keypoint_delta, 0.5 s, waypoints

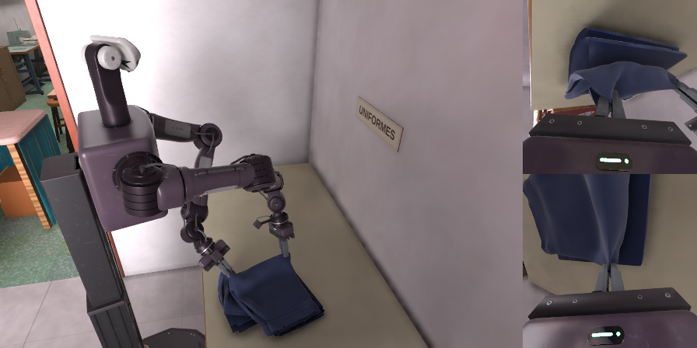R 77 915 935, 16 94 -30, -44 34 83, 4. L -118 920 835, 65 70 -31, 67 -33 67, 4. Base. Camera 1033, -1 52 86, 100 1 0

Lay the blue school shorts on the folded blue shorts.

R496499507500501502504498494 L496500506498500496504497502 B500501501
